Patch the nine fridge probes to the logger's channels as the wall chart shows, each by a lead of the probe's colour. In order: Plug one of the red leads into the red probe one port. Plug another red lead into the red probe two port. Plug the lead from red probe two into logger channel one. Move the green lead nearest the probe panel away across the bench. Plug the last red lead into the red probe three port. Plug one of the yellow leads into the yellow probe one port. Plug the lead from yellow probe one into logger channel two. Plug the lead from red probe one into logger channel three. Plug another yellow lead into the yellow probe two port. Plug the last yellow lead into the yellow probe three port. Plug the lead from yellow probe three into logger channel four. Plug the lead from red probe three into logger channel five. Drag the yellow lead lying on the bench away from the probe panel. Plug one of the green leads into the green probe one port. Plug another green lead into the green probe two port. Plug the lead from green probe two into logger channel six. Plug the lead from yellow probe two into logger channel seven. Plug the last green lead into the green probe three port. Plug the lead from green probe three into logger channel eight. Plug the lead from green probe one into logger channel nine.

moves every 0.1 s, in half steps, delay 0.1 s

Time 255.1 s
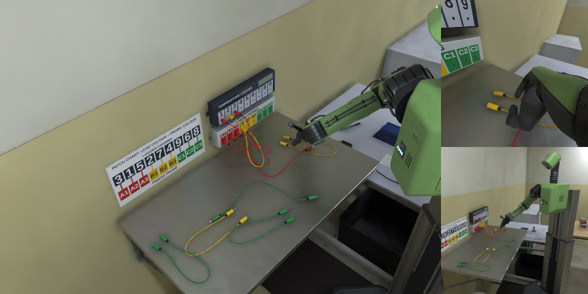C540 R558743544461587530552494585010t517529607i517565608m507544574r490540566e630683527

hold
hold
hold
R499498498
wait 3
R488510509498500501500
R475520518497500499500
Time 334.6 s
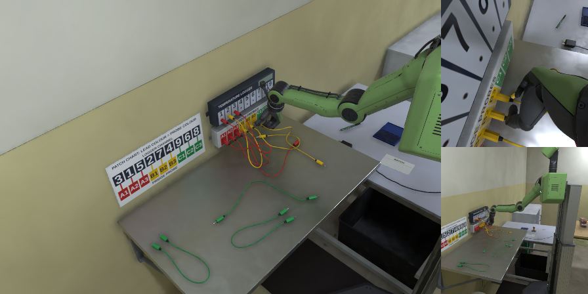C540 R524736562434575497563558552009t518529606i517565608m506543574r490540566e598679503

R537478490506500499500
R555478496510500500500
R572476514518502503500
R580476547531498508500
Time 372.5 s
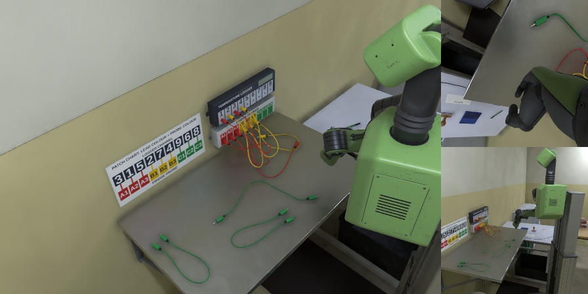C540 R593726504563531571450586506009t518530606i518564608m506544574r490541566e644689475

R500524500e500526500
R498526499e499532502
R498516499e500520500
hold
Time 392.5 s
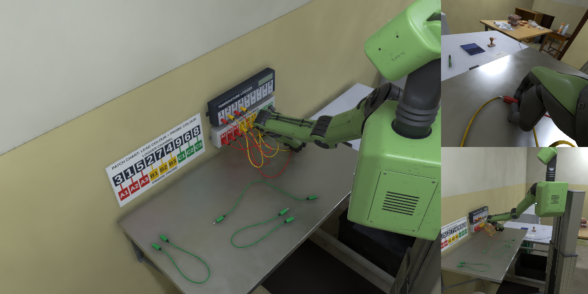C540 R557756547514593534592501461001t518534606i518557608m507544566r490541559e572690488

R487496477t501512494i502488493m500500497r500501498
R484496468504496502500m500501498
R483496467508492503500r500501499
R484490465514484509500m500501499r500501499
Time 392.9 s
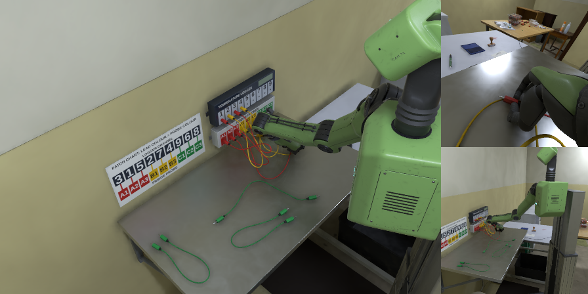C540 R554755542511592538593503464002t518534606i518557608m507545563r490542557e576695485

R487478468517478512500
R491458476522472515500t502513493i503487492
R501440486525466515500t502516492i503485491
R526432498525460507500t502518490i504483489
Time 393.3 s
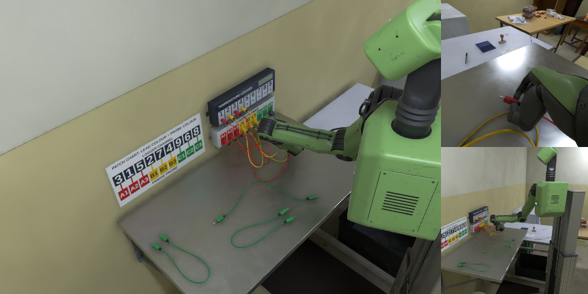C540 R552746537493585552597517485002t518534606i518557608m507545563r490543556e592699481

R551434510523456495500t502520488i504481487
R568450538516458479500t503522486i505479485
R574474565508464468500
R571506579500474465500t502517490i504483489m500500499r500501499
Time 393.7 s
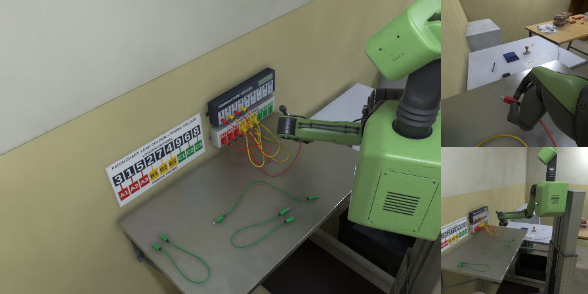C540 R565736545486580558599505516001t518534607i518557609m507545563r490543556e613691487

R561536575491482470500t501513493i503487492
R541558550487490482500t501515491i503485490
R520566522489494497500t502518489i504483488
R506558503493498504500t502520487i504481486m500500501
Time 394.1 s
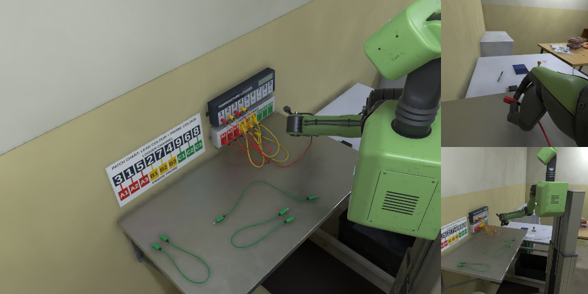C540 R574747556492586551596494525002t518534607i519557609m507545562r490544555e613689488

R501542499494500505500t503522485i505479484
R499532499496500504500t503524483i505478482
R499528499496500504500t502520487i504480486
R499518499t502516490i504484489m500500498r500500499
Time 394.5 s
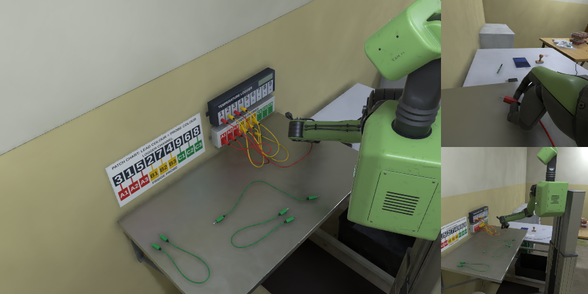C540 R574754556489587548597497526001t518535607i519557609m507545563r490544555e611692486

Rt501512494i502488493
Rm500500499
Rm500500501r500500501
hold
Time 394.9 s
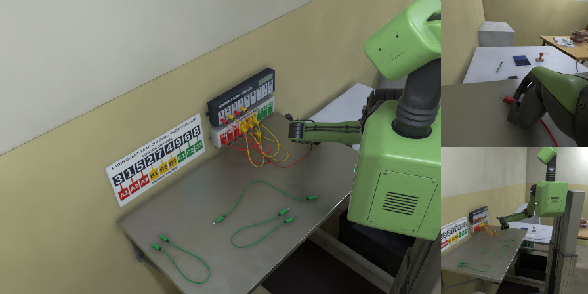C540 R574755555489587548597498526001t518534607i518557609m507545562r490544555e611692486

hold
Rt500506497i501494496
Rt500501500i500499500m500500499r500500499
Rt500498500i500501500
Rt500497500i499503500
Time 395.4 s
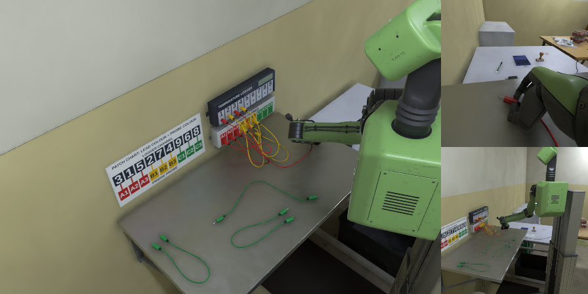C540 R574755555489587548597498526002t517534607i518557609m507545562r490544555e611692486

Rt500496500i499504499
Rt500495501i499507499m500499503r500499503
Rt500496499i500505499m500499506r500498505
Rt500499499m500501507r500499506
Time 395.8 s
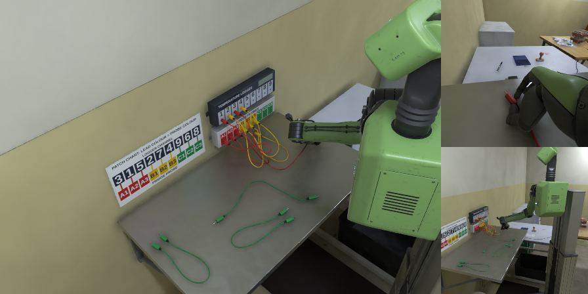C540 R574755555489587548597498526010t518529607i518564608m507545563r490543556e611692486

R500492500501500499500t500502499i500500499m499501507r500499505
R500476500503500497500i500499500m499500506r500499505
R502464493504500496500r500499505
R505462482506500495500m500499503r500499504
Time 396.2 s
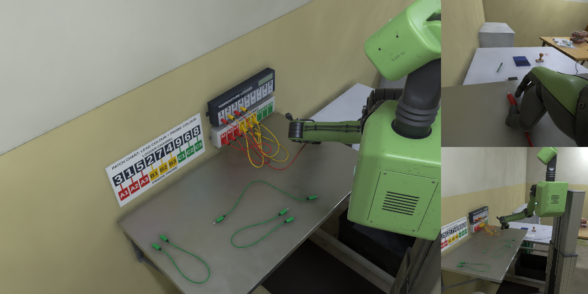C540 R574752555490587549597496526010t518530606i518565608m506545572r490541563e613691487

R507460463506500495500
R512458442506502495500
R514460438504502496500m500500501
R513470447504500496500
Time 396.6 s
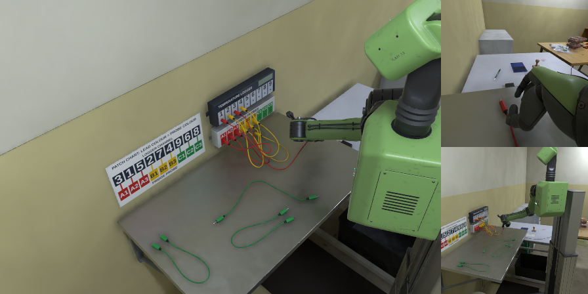C540 R576744547493585553596492525009t518530606i518564608m506544574r490540566e620688486

R508482465
R505492485
R500498497
hold
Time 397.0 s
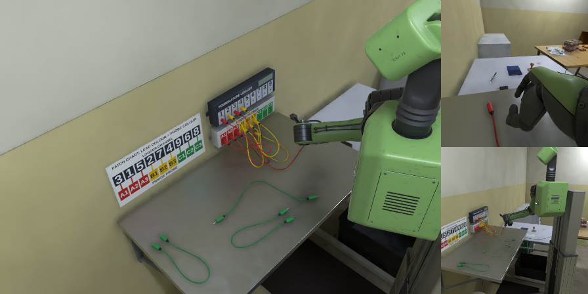C540 R577740541494584554596490525009t517530606i518564608m506544574r490540566e623687486

hold
hold
B500500499
B500500489
B500500474
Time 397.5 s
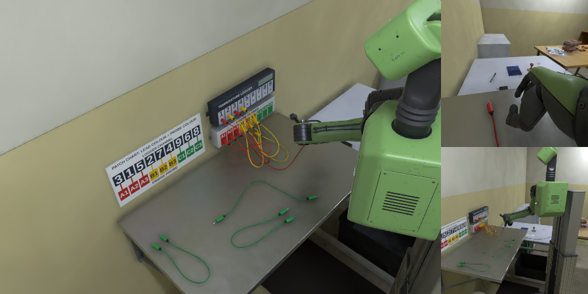C540 R578740541495584554596490525009t517530606i518564608m506544574r490540566e623687486

R503500500 B500500462
B500500463
B500500477
hold
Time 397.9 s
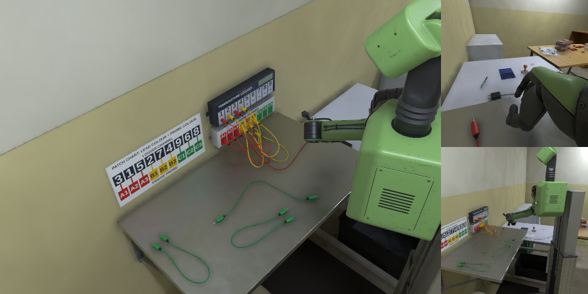C540 R593740541500584554598490515009t517530606i518564608m506544574r490540566e633687482

R496500499
hold
hold
hold
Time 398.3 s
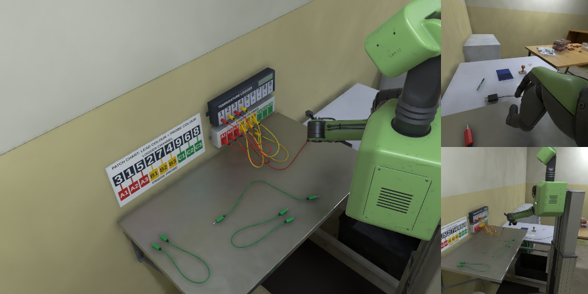C540 R593740541500584554598490515009t517530606i518564608m506544574r490540566e633687482

R493504517496506499500
R480508538490512496500
R465510555483520495500
R460510561476526497500
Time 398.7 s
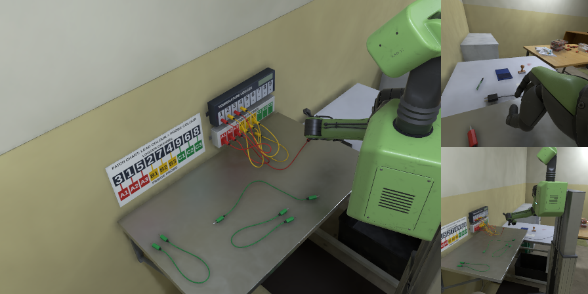C540 R591741546505587550599489510009t517530606i518564608m506544574r490540566e622691484

R460506558474532499500
R466500550476538503500
R473494537478540504500
R476490524478540507500
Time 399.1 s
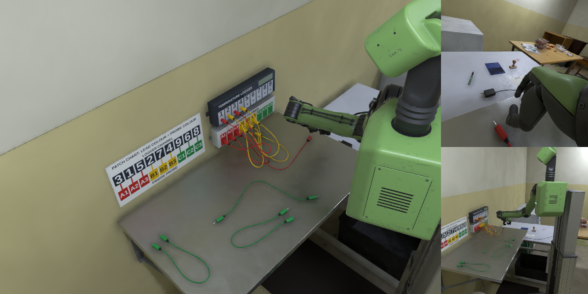C540 R584743557514594531599490487009t517530606i518564608m506544574r490540566e597689492

R474488509478540507500
R471484496475540507500
R468482482474536509500
R464482471472532510500
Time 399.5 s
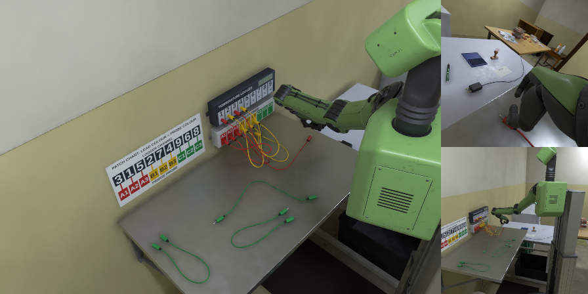C540 R578740558515599509591490461009t517530606i518564608m506544574r490540566e577676500

R464492463475524510500
R468502464482518511500
R483522477493506508500
R497534495503498505500
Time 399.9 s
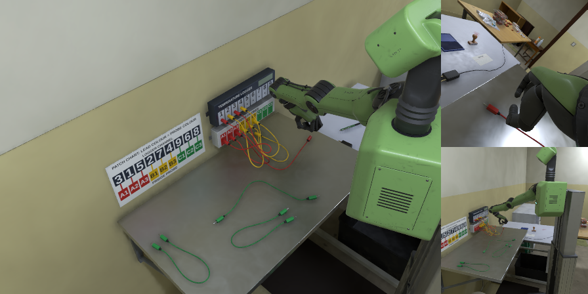C540 R570739550507599492585490448009t517530606i518564608m506544574r490540566e566664504

R504528501
hold
R500500503502500501500
hold
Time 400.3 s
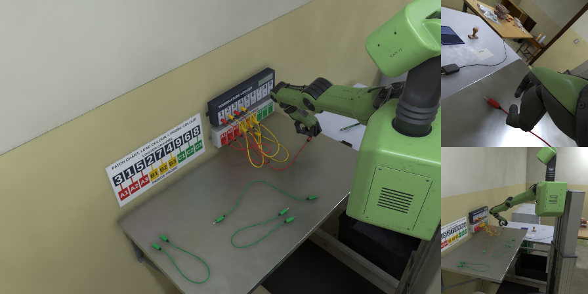C540 R571744550505600495586493450009t517530606i518564608m506544574r490540566e566664503

hold
hold
hold
R501500498
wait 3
R503504505507500495500
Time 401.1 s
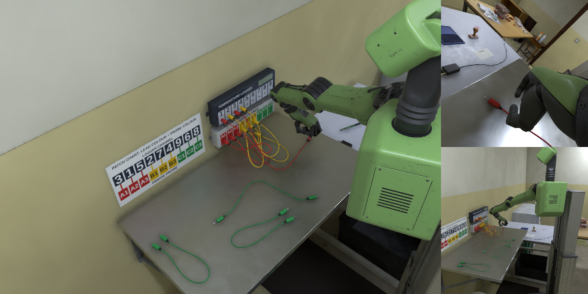C540 R571744550505600495586493449009t517530606i518564608m506544574r490540566e566664503

R505510512514498493500
R507516517522498490500
R507518517529496488500
R508524509531494490500
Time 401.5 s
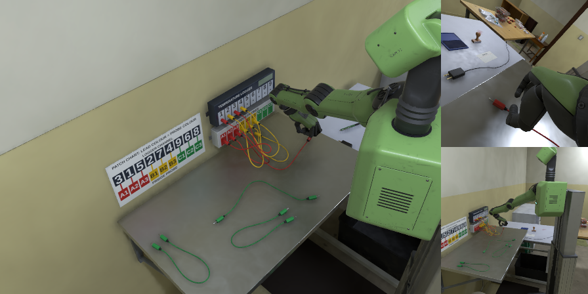C540 R572746554511599506586494449009t517530606i518564608m506544574r490540566e571674500

R509528502528494493500
R507530501518496497500
R505532504509498502500
R502532504503500505500
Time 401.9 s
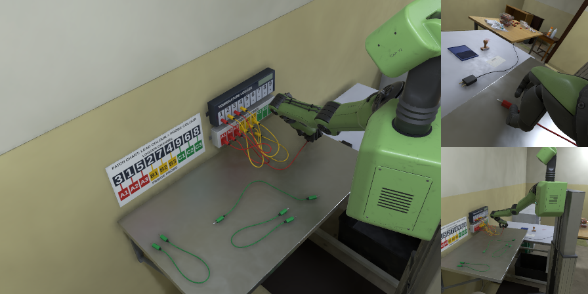C540 R574752555514596523588499452009t517530606i518564608m506544574r490540566e576683495

R499526502
R497514500500500503500
R500504500
hold
